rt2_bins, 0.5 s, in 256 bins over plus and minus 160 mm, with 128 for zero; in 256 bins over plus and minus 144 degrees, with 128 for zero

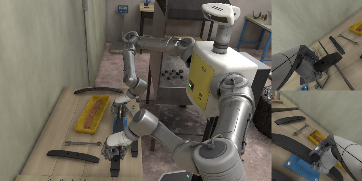R 467 -229 99, 0 0 -100, 98 -18 0, 31, tips 14 25 134, 26 72 136, 7 73 136, -11 73 131. L 545 193 213, 0 0 -100, -98 18 0, 31, tips 14 -25 134, 26 -72 135, 7 -72 135, -11 -46 60. Base. Camera 623 850 939, -19 -83 -52, -98 19 5

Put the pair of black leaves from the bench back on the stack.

0 128 127 126 128 128 128 168 125 91 142 131 150 136 129 140 132 128 137 130 128 128 128 128 128 128 216 128 128 128 128 128 128 128 128 128 128 128 128 128 128 128
